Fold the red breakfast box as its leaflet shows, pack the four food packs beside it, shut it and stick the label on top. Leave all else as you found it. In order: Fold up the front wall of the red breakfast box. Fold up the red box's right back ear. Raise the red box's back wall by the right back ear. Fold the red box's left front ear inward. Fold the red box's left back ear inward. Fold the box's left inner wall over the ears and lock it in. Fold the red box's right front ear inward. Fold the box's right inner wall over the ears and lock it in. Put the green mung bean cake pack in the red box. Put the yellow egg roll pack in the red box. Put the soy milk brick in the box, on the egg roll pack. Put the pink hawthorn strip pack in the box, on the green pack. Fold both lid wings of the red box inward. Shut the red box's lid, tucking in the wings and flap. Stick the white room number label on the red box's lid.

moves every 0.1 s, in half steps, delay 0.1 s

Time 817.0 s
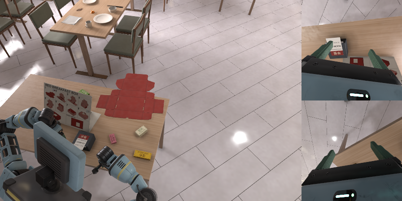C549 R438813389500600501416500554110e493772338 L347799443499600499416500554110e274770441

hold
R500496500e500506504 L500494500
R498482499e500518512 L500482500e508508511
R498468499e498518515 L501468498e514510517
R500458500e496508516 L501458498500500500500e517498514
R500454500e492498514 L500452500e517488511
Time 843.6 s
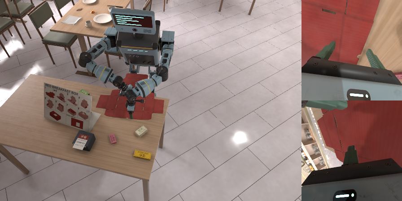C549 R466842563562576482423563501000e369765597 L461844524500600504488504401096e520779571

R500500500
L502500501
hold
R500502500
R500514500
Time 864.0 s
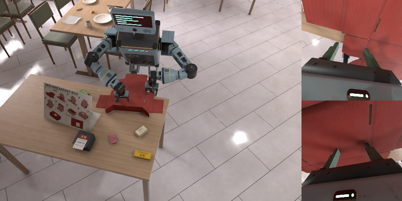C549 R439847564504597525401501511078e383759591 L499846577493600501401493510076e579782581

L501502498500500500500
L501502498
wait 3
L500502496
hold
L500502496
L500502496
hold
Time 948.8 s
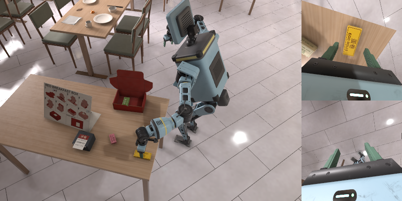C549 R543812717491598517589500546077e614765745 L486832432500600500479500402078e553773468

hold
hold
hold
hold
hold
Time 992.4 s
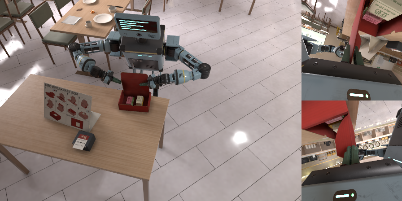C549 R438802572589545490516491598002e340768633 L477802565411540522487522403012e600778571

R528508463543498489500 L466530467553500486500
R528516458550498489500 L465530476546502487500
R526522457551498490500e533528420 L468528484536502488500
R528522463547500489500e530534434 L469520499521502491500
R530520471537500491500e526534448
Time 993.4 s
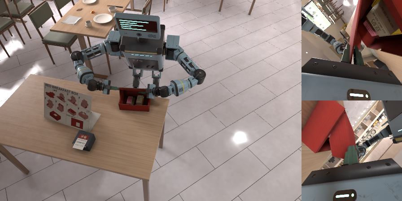C549 R436807559593535514512438578000e347775615 L476808554412531535492563423012e593784567

R515504497 L485502510497506496500
R507502499500500500500e503514499 L493502505498504499500
R497500501e500514504 L499500502500502500500
R484502500e496514511
R474504502500500500516e494516515
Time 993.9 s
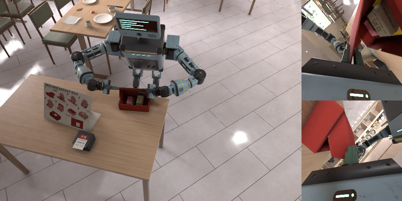C549 R435807559592535514511438578000e347777617 L475808554411530535491563423012e593785568

R478504502
R489506499503500499526
R496510495
R497510496503498499518 L503502499502500497500
R497508498505498498500
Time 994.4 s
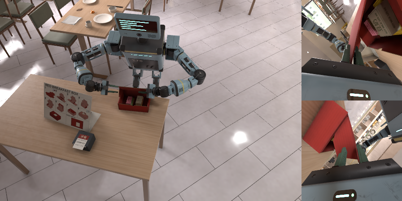C549 R432809559593534516510437577048e347779617 L475808554411530535491563423012e593785568

R498508499
R498506499
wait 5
L502500501
hold
hold
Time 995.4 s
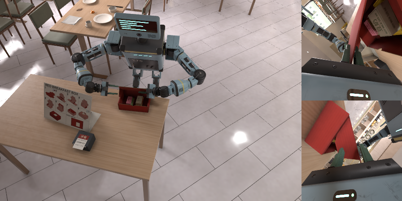C549 R431810559593534517510435576048e347780617 L475808554411530535491563423012e593785568

R507494504493500501500
R515490506487502502500
R524492502490504501500
R531498497
R537500495
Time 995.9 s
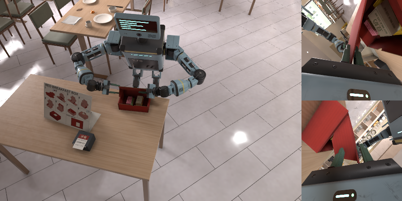C549 R437809559593536513512441580048e347780617 L476808554411530535491563423012e593785568

R535500494
R523500499
hold
R502500501
hold
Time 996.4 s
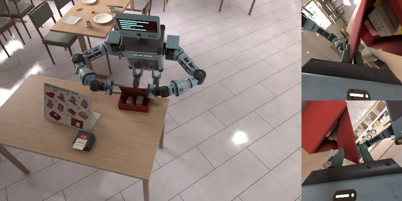C549 R441809558593536513512441580048e348781614 L476807554411530535491563423012e593785568

R504500500500498500494
R514500499
R527498497500500500488
R533498498
R533498498498500499482
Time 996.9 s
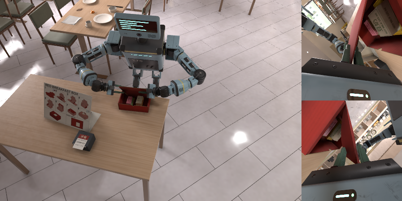C549 R445808558593536513512440579036e350781612 L476808554411530535491563423012e593785568

R525498500
R514498503501500498478
R508496507
R504498505500500500500
hold
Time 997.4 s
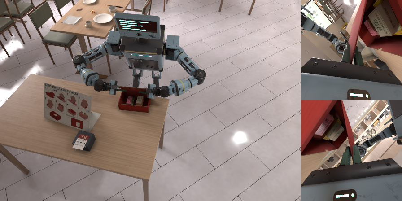C549 R449808558593535513512440579009e351781610 L476808554411530535491563423012e594785568

hold
hold
L499502502502502497510
L505500498502502497516
L532496492
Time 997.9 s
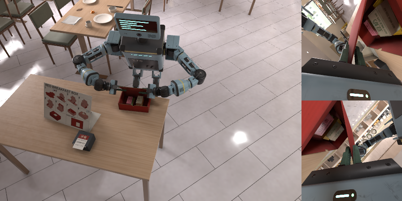C549 R449807559593536512512441580009e350781611 L477808554412531536491563423028e594785568

L559492485501500498504e537486525
L579490482e544492536
Re502510501 L584488480501500498505e544500540
L579488489495502493500
L566484505487504486506
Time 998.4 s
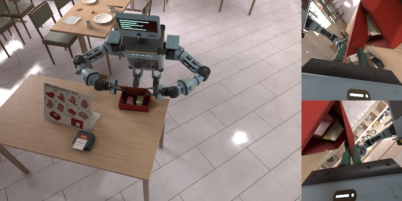C549 R449807559593536513512440579009e351782610 L496805550413534535493563422037e605783577

L543470533475510475500
L523462558465514460507
L506460567457514453500
L494462561454514451513
L465472538455514450500e443422441
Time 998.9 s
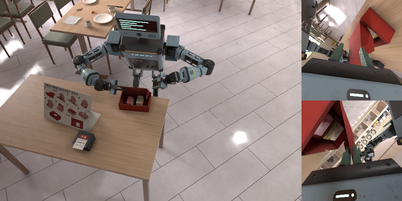C549 R449807559593536513512440580009e351782610 L502796564436572525501534406063e608767579

L436480512456514451514
L417486497457514453500
L407488490459512454514
L405488486459512454500e325406449
L407486487458512456508e321410476
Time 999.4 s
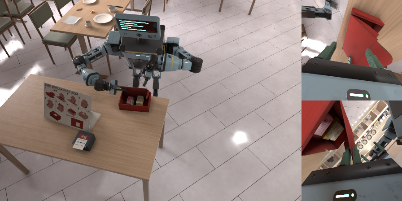C549 R449807559593535513511440580009e351782610 L478791563481598491493490401096e570743558

L422488489465510464500e351432497
L443492491476508473500e389454510
L471496495487506486500e441478508
L491500500496502495500
hold
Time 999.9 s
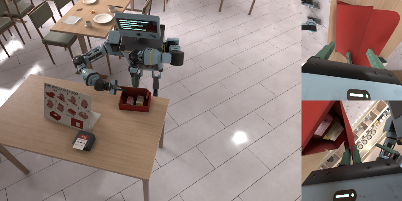C549 R449807559593535513511440580009e351782610 L467789562497597476485476404098e544732559

hold
L503506481499498502500
L507514463495496502500
L504526456492496502500
R499502497503500499500 L499536461489498503500
